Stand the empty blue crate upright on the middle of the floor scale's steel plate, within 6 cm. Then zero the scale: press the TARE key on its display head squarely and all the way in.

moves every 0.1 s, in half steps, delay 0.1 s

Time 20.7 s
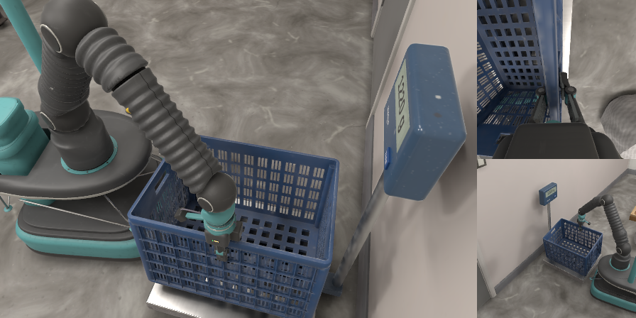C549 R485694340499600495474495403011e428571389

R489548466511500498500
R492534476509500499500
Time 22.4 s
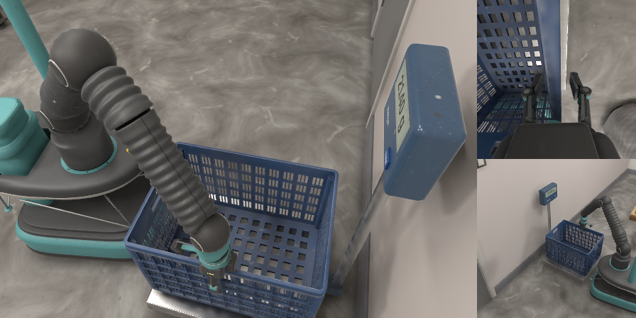C549 R483706332500600500474500403048e432580378

R500500500
hold
R500498500
R500484500
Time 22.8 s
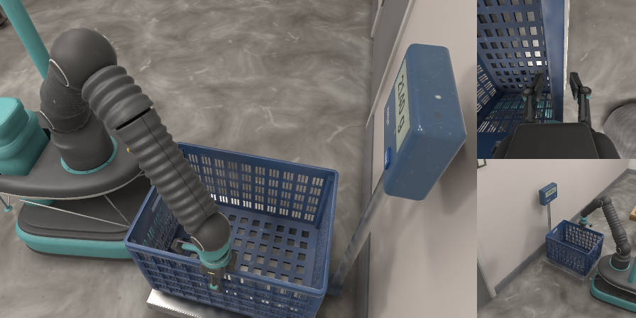C549 R483706332500600500474500403048e432580378

R500462500
R500430500
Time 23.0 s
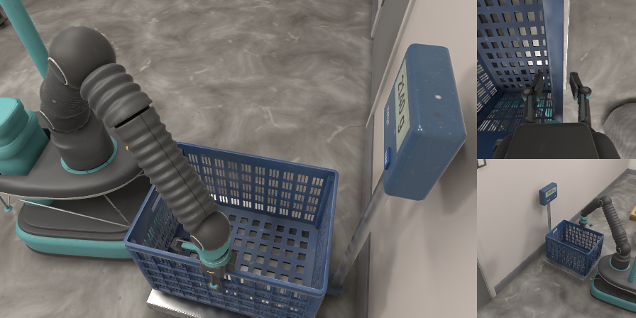C549 R483704332500600500474500403048e431580378

R500406500
R502390501
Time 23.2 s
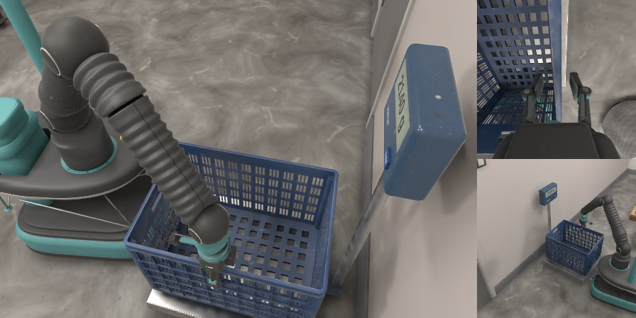C549 R483696332501600500474500403048e429576380

R504386500499500497493
R514386503497500490500
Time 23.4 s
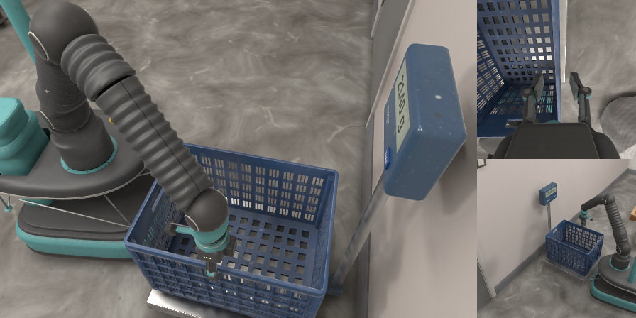C549 R483684332501600500474500403048e425572384

R526392505495500483482
R540408508493500474500
